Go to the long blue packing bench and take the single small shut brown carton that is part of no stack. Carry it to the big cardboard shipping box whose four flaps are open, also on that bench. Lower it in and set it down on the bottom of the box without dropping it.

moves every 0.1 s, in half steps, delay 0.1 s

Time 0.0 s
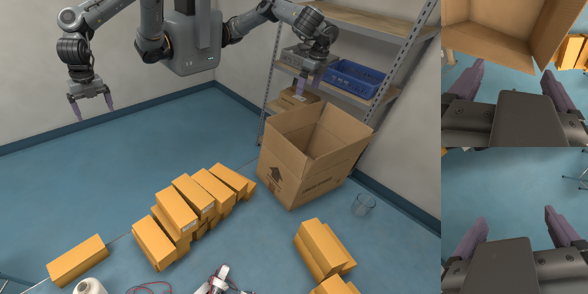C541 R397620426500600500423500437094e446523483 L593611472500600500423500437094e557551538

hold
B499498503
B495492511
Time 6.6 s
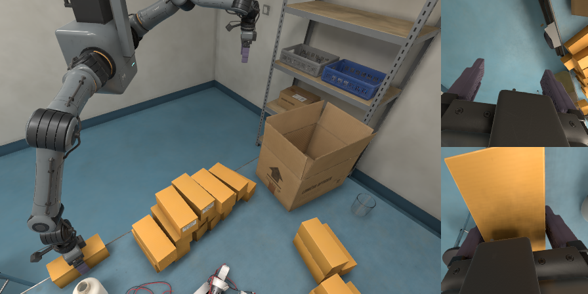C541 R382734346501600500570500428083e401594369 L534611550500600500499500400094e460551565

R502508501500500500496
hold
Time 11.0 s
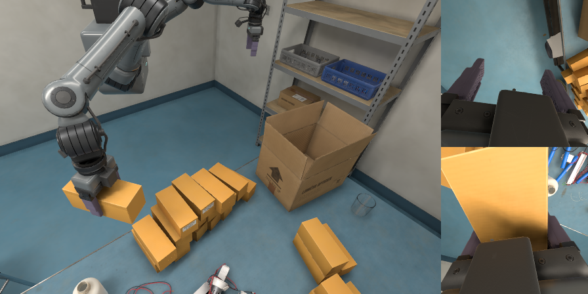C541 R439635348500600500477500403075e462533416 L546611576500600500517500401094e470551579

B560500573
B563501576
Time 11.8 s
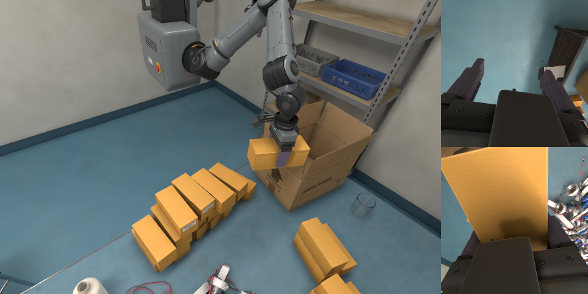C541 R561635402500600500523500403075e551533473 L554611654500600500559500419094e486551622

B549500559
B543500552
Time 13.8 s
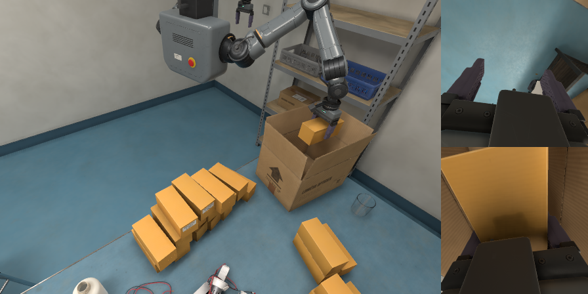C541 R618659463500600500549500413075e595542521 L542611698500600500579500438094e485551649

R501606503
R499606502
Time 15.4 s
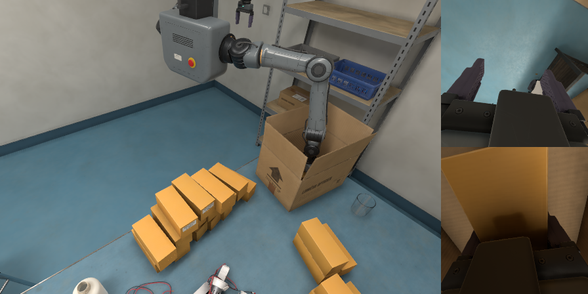C541 R618734464500600500550500413075e604592484 L542611698500600500578500438094e485551649

hold
hold
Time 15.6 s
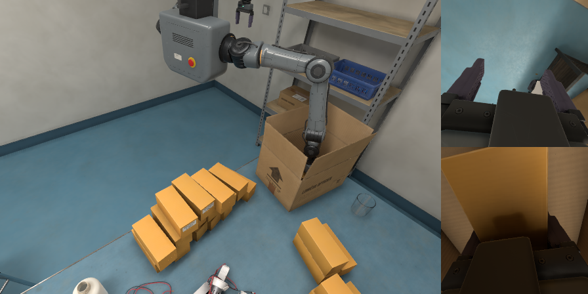C541 R618734464500600500550500413075e604592483 L542611698500600500579500438094e484550649

hold
R500500500500500500515
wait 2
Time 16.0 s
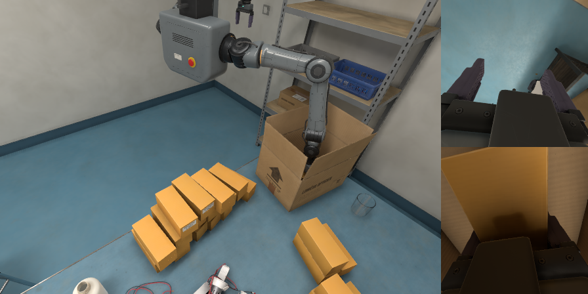C541 R618734464500600500550500413075e604592483 L542611698500600500579500438094e484550649

hold
hold
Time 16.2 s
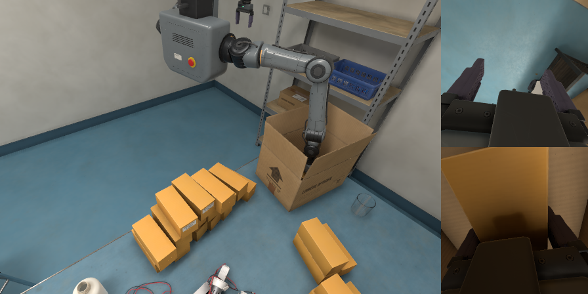C541 R618734464500600500550500413090e604592483 L542611698500600500579500438094e484550649

hold
R499490502
R499472502e504474512
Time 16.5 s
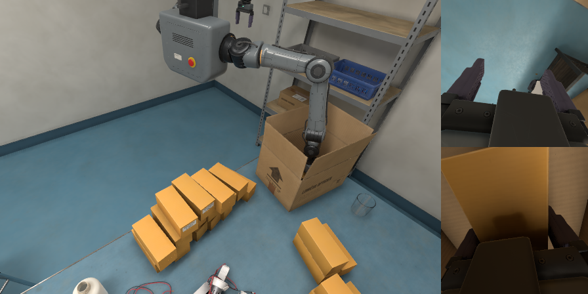C541 R618734464500600500550500413090e604592483 L542611698500600500579500438094e484550649

R502446501501500503500e507454522
R503422499e513436545
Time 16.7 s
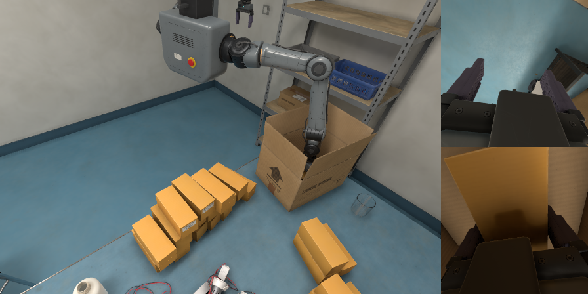C541 R618731464500600500550500413090e604589485 L542611698500600500579500438094e484551649

R501404498
R500396500
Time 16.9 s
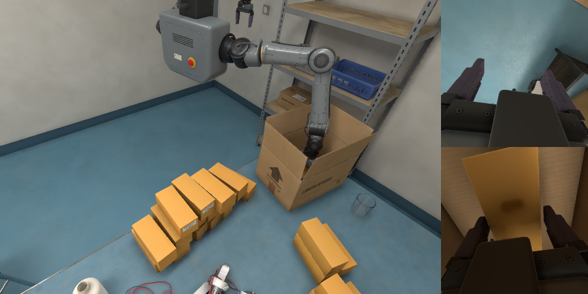C541 R618723464499600500550500413090e606582489 L542611698500600500579500438094e485551649

R500392500
R500390500
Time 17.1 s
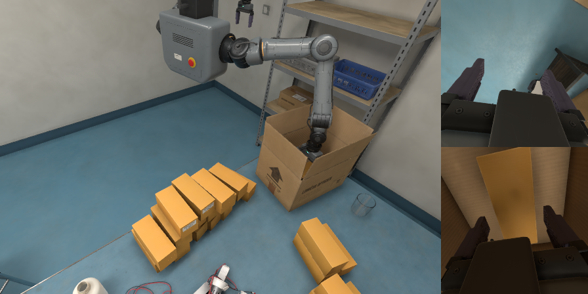C541 R618711464500600500550500413090e607574496 L542611698500600500579500438094e485551649

R500390500
R500392500
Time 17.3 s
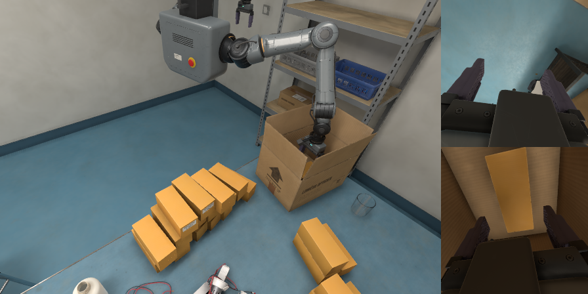C541 R618699464500600500549500413090e605565502 L542611698500600500579500438094e485551649

R500392500
R500392500e473440550
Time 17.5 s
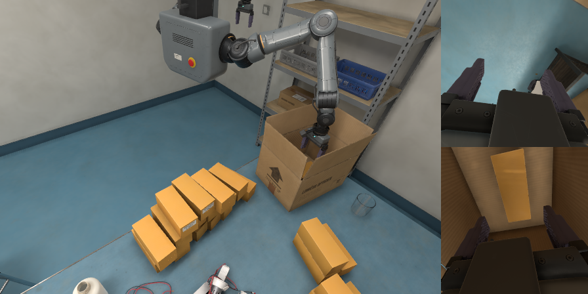C541 R618686464500600500549500413090e603556508 L542611698500600500579500438094e485551649

R500392500e471446549
R500392500
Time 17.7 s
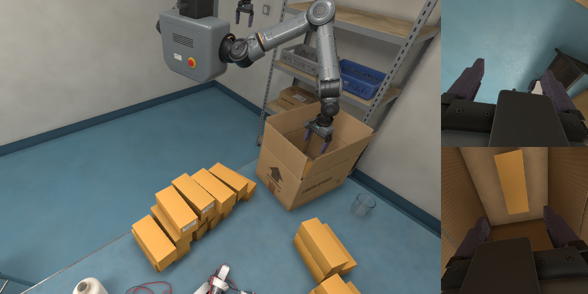C541 R618674464500600500549500413090e600549513 L542611698500600500579500438094e485551649

R500396500
R500404500
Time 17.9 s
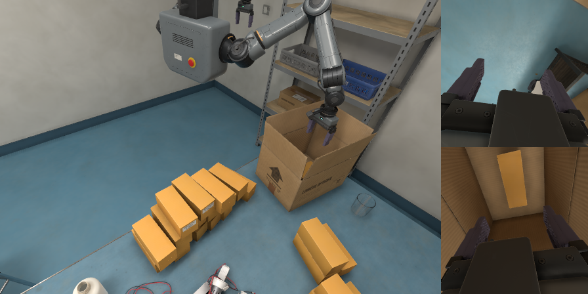C541 R618662464500600500549500413090e596543518 L542611698500600500579500438094e485551649

R500424500
R502450501
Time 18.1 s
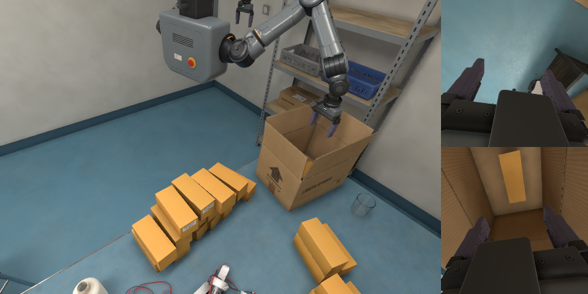C541 R618651464500600500549500413090e591538522 L542611698500600500579500438094e485551649

R502474501
R500490500
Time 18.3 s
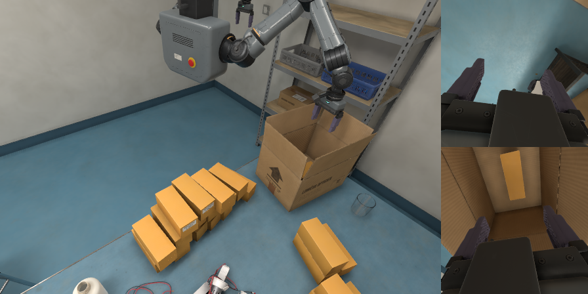C541 R619645464500600500549500413090e589535523 L542611698500600500579500438094e485551649

hold
hold
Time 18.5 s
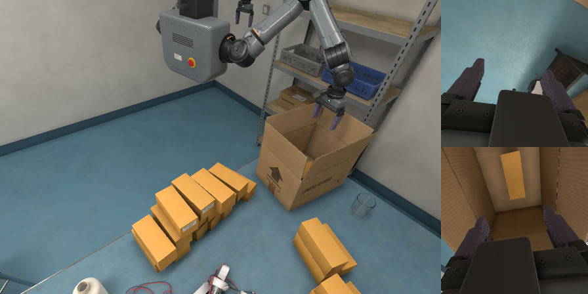C541 R619644464499600500549501413090e588534523 L542611698500600500579500438094e485551649

hold
hold
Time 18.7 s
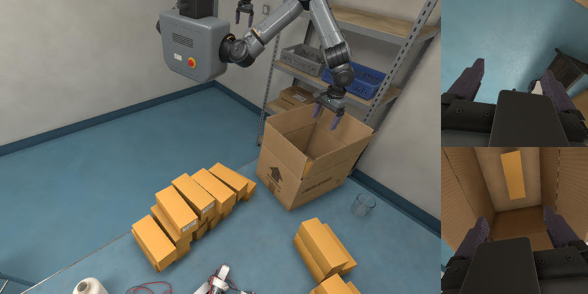C541 R618644464499600500549501413090e588534523 L542611698500600500579500438094e485551649

hold
hold
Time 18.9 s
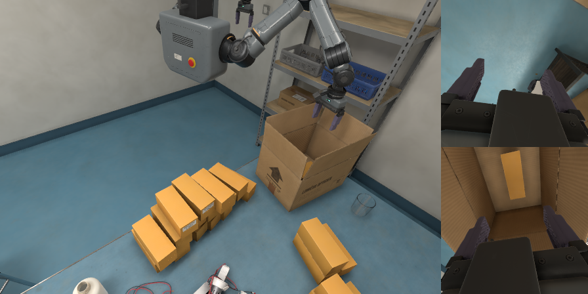C541 R619644464499600500549501413090e588534523 L542611698500600500579500438094e485551649

hold
hold
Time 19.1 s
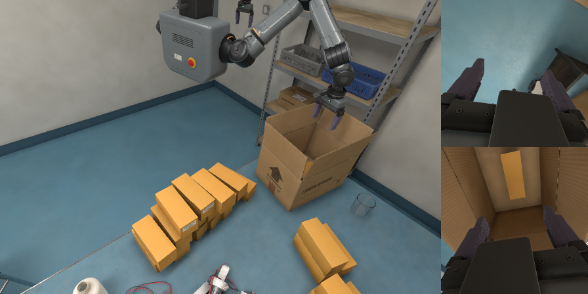C541 R619644464499600500549501413090e588534523 L542611698500600500579500438094e485551649

hold
hold
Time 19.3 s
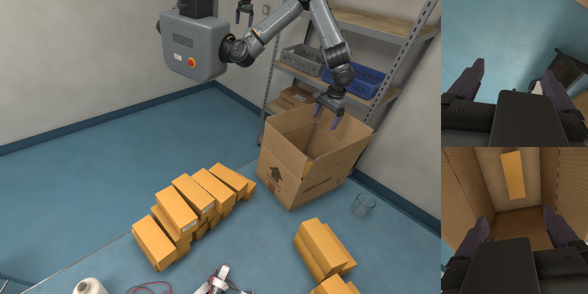C541 R619644464499600500549501413090e588534523 L542611698500600500579500438094e485551649

done
